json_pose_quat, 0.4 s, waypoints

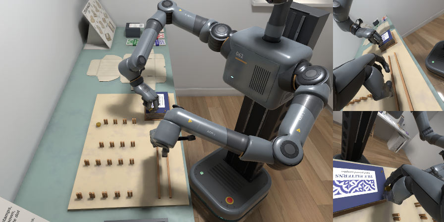R 430 -278 73, -1 0 -100, -31 95 0, 12, tips 16 33 123, 25 62 125, 6 62 124, -13 41 58. L 538 -37 79, -2 0 -100, 36 93 -1, 12, tips 17 -26 107, 26 -67 109, 6 -44 74, -13 -40 67. Base. Camera 924 459 814, -48 -59 -65, -80 60 3
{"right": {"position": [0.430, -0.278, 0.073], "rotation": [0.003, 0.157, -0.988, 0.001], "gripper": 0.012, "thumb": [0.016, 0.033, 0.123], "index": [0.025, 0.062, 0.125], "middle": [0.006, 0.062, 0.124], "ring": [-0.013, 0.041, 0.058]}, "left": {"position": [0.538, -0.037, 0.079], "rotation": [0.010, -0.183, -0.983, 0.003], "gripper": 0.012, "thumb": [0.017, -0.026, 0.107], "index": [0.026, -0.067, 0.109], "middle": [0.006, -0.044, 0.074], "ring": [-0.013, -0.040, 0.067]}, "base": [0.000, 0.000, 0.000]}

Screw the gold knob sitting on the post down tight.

{"right": {"position": [0.429, -0.277, 0.072], "rotation": [0.000, -0.205, -0.979, -0.001], "gripper": 0.000, "thumb": [0.017, 0.036, 0.122], "index": [0.025, 0.059, 0.124], "middle": [0.006, 0.060, 0.123], "ring": [-0.013, 0.042, 0.057]}, "left": {"index": [0.025, -0.067, 0.109], "middle": [0.006, -0.044, 0.075], "ring": [-0.013, -0.040, 0.066]}}
